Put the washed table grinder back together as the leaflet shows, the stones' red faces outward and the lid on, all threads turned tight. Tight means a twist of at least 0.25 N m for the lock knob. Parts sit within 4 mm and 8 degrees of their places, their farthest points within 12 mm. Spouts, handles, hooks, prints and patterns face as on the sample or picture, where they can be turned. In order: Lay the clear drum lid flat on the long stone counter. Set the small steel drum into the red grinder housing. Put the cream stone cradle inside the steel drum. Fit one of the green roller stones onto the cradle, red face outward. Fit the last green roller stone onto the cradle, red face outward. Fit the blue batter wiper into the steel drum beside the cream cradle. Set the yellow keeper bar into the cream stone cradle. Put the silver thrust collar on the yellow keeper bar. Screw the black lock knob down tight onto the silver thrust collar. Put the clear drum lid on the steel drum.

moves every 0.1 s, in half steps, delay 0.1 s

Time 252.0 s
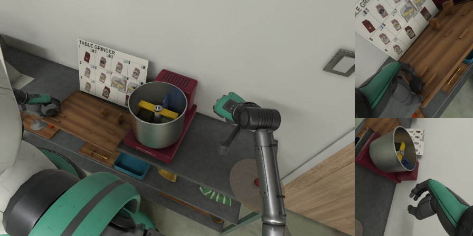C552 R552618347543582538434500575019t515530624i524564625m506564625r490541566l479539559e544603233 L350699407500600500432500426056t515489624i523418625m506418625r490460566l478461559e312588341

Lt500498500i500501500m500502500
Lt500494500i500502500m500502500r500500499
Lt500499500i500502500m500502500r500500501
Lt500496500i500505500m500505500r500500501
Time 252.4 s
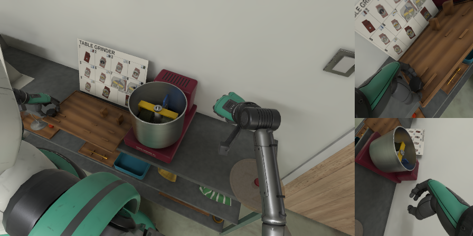C552 R552618347543582538434500575019t515530624i524564625m506564625r490541566l479539559e544603233 L350699407500600500432500426047t515484624i523422625m506422625r490460566l478461559e312588341

Lt500501500i500505500m500505500
Lt500499500i501500500m500501500
Lt500493499i500501500m500502499r500500499
Lt501486498i500504499m500504498r500500497l501499498
L500496500t501485497i499506499m500506498
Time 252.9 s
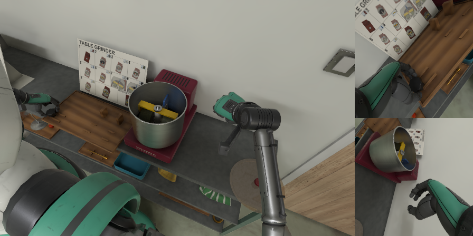C552 R552618347543582538434500575019t515530624i524564625m506564625r490541566l479539559e544603233 L350699407500600500432500426042t515483624i524426625m506426625r490460566l478461559e312588341

L500482500r500500497l501499497
L502460502500498498500t501486498i499508499m500508499r500500497
L515434505503496495500r500500497l500500498
L531418510509494492500m500508498r500500497l500500498
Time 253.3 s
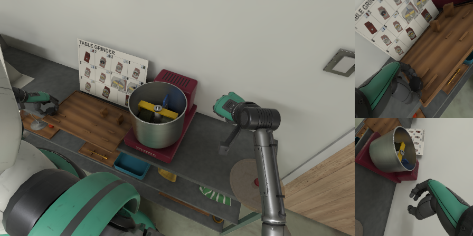C552 R552618347543582538434500575019t515530624i524564625m506564625r490541566l479539559e544603233 L350695408500600500433500426039t515480624i524426625m506426625r490460562l479460556e312584340

L553418520515490485500t501485497i499507499r500500497l500500498
L571428528522486479500
L580438530524484477500r500499497l500499498
L582442532524484477500
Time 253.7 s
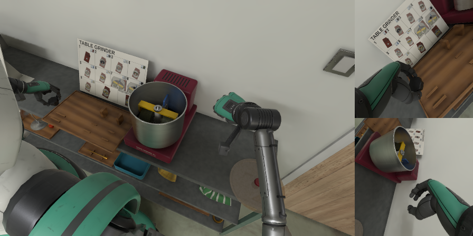C552 R553619347543582538434500575019t515530624i524564625m506564625r490541566l479539559e544603233 L361679412510599512439515422039t515481624i524427625m506426625r490460559l479460554e311579335

L584440532526484476500
L586440531526484476500r499499499l500499499
L587442525522486477500e504534518
L592444518516488478500
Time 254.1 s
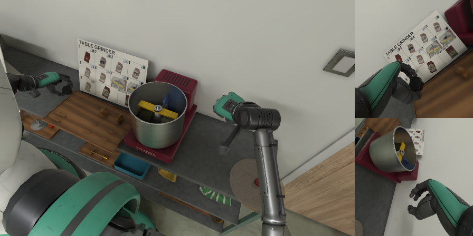C552 R552618347543582538434500575019t515530624i524564625m506564625r490541566l479539559e544603233 L379666420523592531453539421039t515481624i524427625m506426625r490459557l478459552e308587333

L594446509510488481500r500498499l500500499
L596446500507490482500
L596452488501494484500
L598454480495496487500
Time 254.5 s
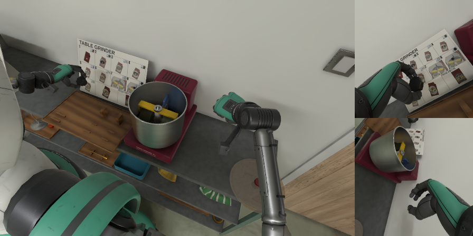C552 R552619347543582538434500575019t515530624i524564625m506564625r490541566l479539559e544603233 L400655422533585541467551421039t515481624i524427625m506426625r490457556l478458551e311592340

L598458471489498488500
L597460466488500490500
L597462464486502491500
L597462464484502491500
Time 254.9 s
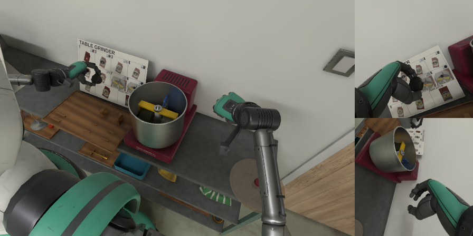C552 R552618347543582538434500575019t515530624i524564625m506564625r490541566l479539559e544603233 L421646417540584536473549417039t515481624i524427625m506426625r490457556l478458551e317598350

L597462464483502489500e555522560
L595464464483502489500
L595462466486502491500
L597464464484502491500
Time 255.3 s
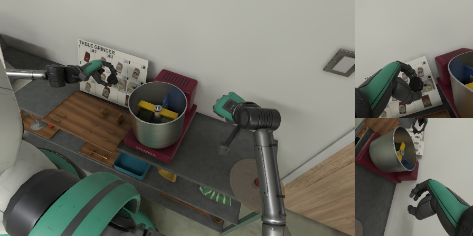C552 R552618347543582538434500575019t515530624i524564625m506564625r490541566l479539559e544603233 L441638409547585526475541412039t515481624i524427625m506426625r490457556l478458551e328603362

L597462464486502491500
L597466464486502493500e590512549
L597474457489502498500e603506546
L598484451495504507500e614502540
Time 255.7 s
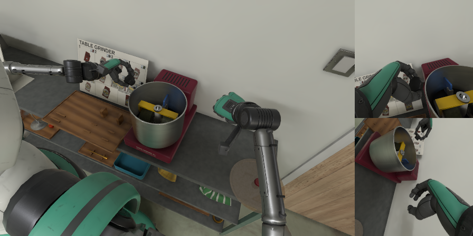C552 R552618347543582538434500575019t515530624i524564625m506564625r490541566l479539559e544603233 L462630401552584516476532408039t515481624i524427625m506426625r490457556l478458551e346607374

L599498447502504518500e627500533
L595510446505502525500e635496521
L576520454500496529500e630492508
L556518466494486530500e616486498
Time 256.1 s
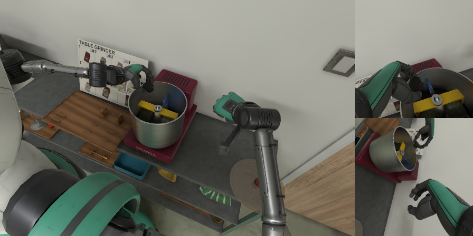C552 R552619347543582537434500575019t515530624i524564625m506564625r490541566l479539559e544603233 L483630390542590514471528409039t515481624i524427625m506426625r490457556l478458551e373607381

L532516479489478527500
L516514489486476523500
L509514494484474522500
L507514496482472520500
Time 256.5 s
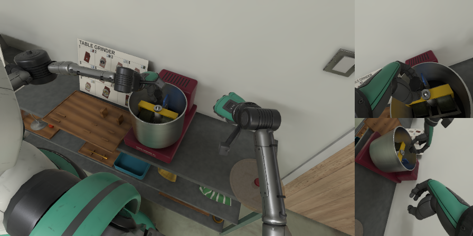C552 R553619347543582538434500575019t515530624i524564625m506564625r490541566l479539559e544603233 L490634385522597512479516404039t515481624i524427625m506426625r490457556l478458551e393605379

L508514498484472520500e554480485
L506514499486476519500e548470486
L504510499489482515500e536472488
L502506498492488510500e523482491
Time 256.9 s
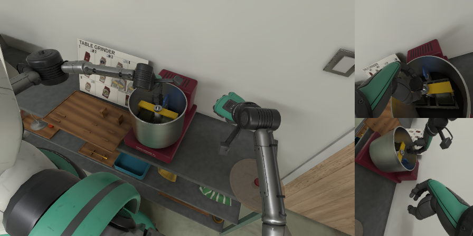C552 R552619347543582538434500575019t515530624i524564625m506564625r490541566l479539559e544603233 L491638384505600502497503400039t515481624i524427625m506426625r490457556l478458551e405601376

hold
L500498498498498500500
hold
Lt500486497
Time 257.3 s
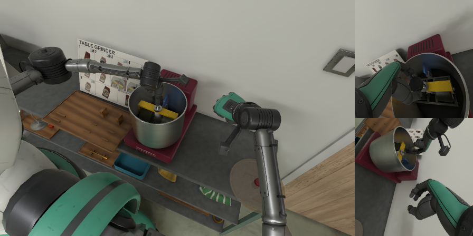C552 R552619347543582538434500575019t515530624i524564625m506564625r490541566l479539559e544603233 L491638383501600499503499400039t515481624i524427625m506426625r490457556l478458551e408599375

L500500502
L500506502504500501500e504494499
L500512502508500500500e504490499
L502516502e504492499
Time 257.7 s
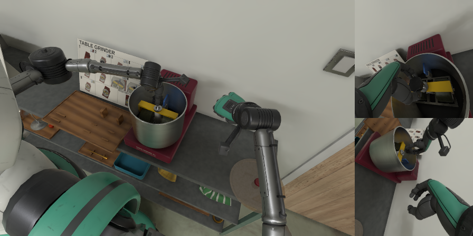C552 R552619347543582538434500575019t515530624i524564625m506564625r490541566l479539559e544603233 L491639384501600499503499400039t515481624i524427625m506426625r490457556l478458551e408599375

L500518500e498492502
L500518500
L500514500
L500512500
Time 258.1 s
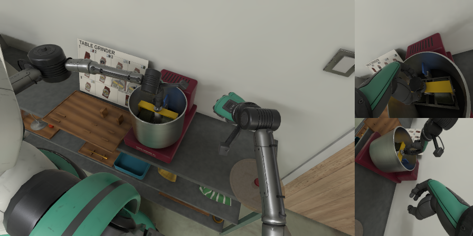C552 R552619347543582538434500575019t515530624i524564625m506564625r490541566l479539559e544604233 L492643384501600502503502400039t515481624i524427625m506426625r490457556l478458551e408597375

L498512500
hold
L500502500
hold
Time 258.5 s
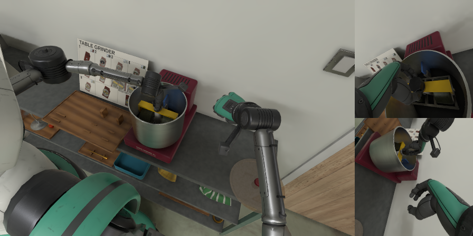C552 R552618347543582538434500575019t515530624i524564625m506564625r490541566l479539559e544603233 L492645384501600502503502400039t514481624i524427625m506427625r490457556l478458551e408598375

hold
L500502500500526502500
L500502500500554502500
L500502500500580502500e432494524
L500502502500598502500
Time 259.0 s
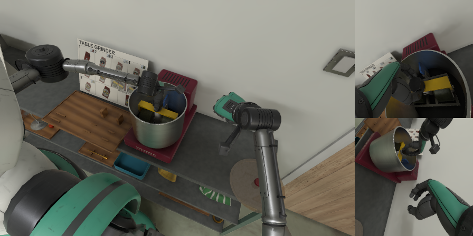C552 R552619347543582538434500575019t515530624i524564625m506564625r490541566l479539559e544603233 L492645384500600502485502401039t514481624i523427625m506427625r490457556l478458551e404598377

L500502502500606502500
L498502500500606500500e423504514
L500502500500604500500
L500502502500602500500
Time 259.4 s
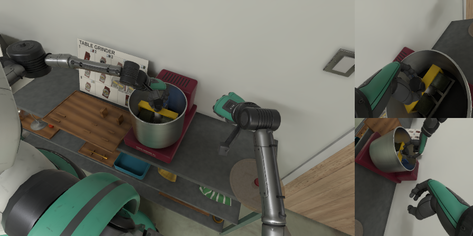C552 R552618347543582538434500575019t515530624i524564625m506564625r490541566l479539559e544603233 L492645384500600502423501437039t515481624i523427625m506427625r490457556l478458551e388598381

L500500502500592500500
L500500502502578500500
L500500502500550498500
hold
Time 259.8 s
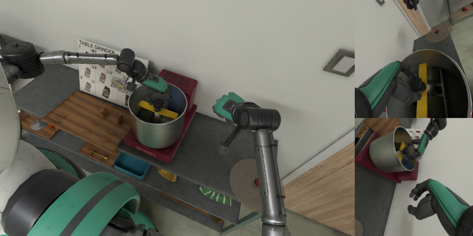C552 R552619347543582538434500575019t515530624i524564625m506564625r490541566l479539559e544603233 L492645384500600502400500497039t516482624i524427625m506427625r490457556l478458551e384600381

hold
hold
R502504500t500493500i499506500m500506500 L508500500t499491499i500503499m500503499
R506508499500502500500t500488500i499512500m500512500 L517498503t500499500i500501500m500501500
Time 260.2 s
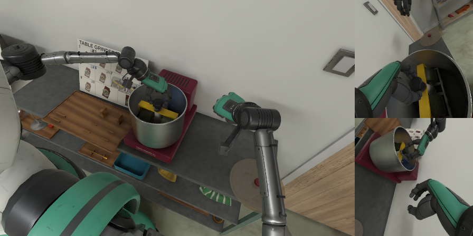C552 R552618347543582538434500575020t515529624i524565625m506564625r490541566l479539559e544603233 L492645384501600501400501506039t516482624i524427625m506427625r490457556l478458551e384601381

R509512496500504500500t501488500i500511500m500512500 L526498517t500500499i500498500m500498500
R513518495500504500500 L537500531t499499499i500497500m500497500e538494496
R517526492500506500500 L548500523t499496499i500496500m500496500
R523532491500506502500 L553500501502502500500t500493500
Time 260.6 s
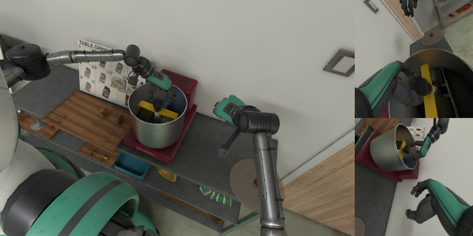C552 R554622346544582537436500577044t515517624i524576625m506577625r490541566l479539559e543603232 L496645388500600501400500506051t515493624i524426625m506426625r490457556l478458551e388601381

R524534487500508502500 L548500474t503491500
R525536483500508500500 L531500453t507489501
R525536481498510500500 L505500444t511490501
R523536481498510500500 L480500443t516496501
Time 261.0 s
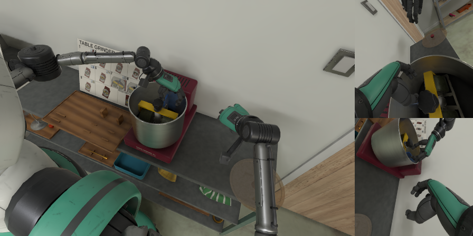C552 R560630344545583534441499581045t515517624i524577625m506577625r490541566l479539559e541612231 L505645385501600502400501507040t506479623i524424625m506424625r490457556l478458551e396600379

R521536481500510500500 L458502464t515506501
R520534486500510500500 L447504493t509511501
R520536490500510500500 L454504524t503512501e459496509
R523538491500508500500 L470504543t498512501
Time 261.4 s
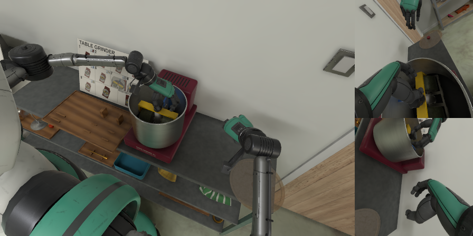C552 R565637339547583530447499585045t515516624i524577625m506577625r490541566l479539559e538618229 L497645378501600503400501507040t525479623i524424625m506424625r490457556l478458551e390601381

R526540488498508500500 L496502550
R528538488498510500500e492506489 L520502545t490504501
R528540488500510500500e490510490 L540502526t489497501
R526540486500510500500 L550502506t491491501
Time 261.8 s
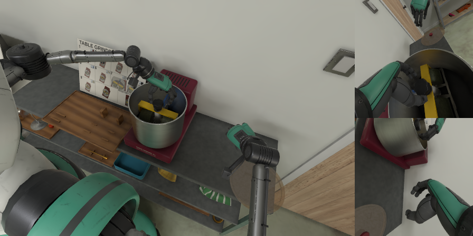C552 R570646337549583526453500588045t515516624i524577625m506577625r490541566l479539559e536622227 L496646388500600502400500506059t522498624i524424625m506424625r490457556l478458551e389600381

R526540486500510500500 L548502478t495485500
R528540486500510500500 L533502454t501483500
R527540482500508500500 L509500443t508484500
R525538481500508502500 L482500442t514490500
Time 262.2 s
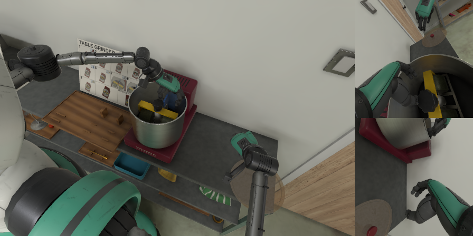C552 R576654335550583523459500591045t515516624i524577625m506577625r490541566l479539559e533626226 L504646385501600503400500507043t502483622i524424625m506424625r490457556l478458551e396600379

R523534481500510500500 L459502461t514500501
R519532484500510500500 L447504491t513509502
R520534488500508500500 L452506522t507513503
R523538491498508500500 L466506544t502517503e470500504
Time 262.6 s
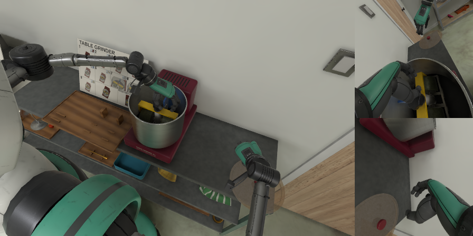C552 R581662330551584520466499594045t515516624i524577625m506577625r490541566l479539559e531628225 L498646378501600503400501507031t523471622i524424625m506424625r490457556l478458551e390601381

R525540491498510500500 L493508555t496517502e496498501
R527540490498510500500 L519506553t489512501
R528542488500510500500 L539504533t487502500
R528540488500510500500 L552502506t488493500
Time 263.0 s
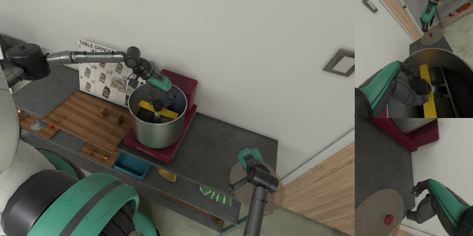C552 R586671328552584515472500596045t515516624i524577625m506577625r490541566l479539559e530631225 L496647388500600502400500506059t524498624i524424625m506424625r490457556l478458551e389601381

R528540486500510502500 L548500476t492488500
R527538484500508500500 L533500452t500486500
R525538483500508500500 L509500443t507486501
R523534483500510500500 L484500442t515489501
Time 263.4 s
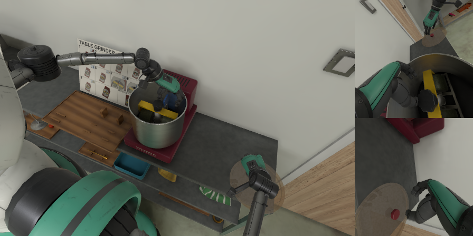C552 R592680325552584512478500598045t515516624i524577625m506577625r490541566l479539559e529633226 L504647385501600503400500507047t500486622i524424625m506424625r490457556l478458551e396601379

R521530483500510500500 L459502460t515499502
R516526487500508500500 L444504487t515509502e451496510
R511520492 L449508519t512517503
R509518496500504500500 L460508541t506522503
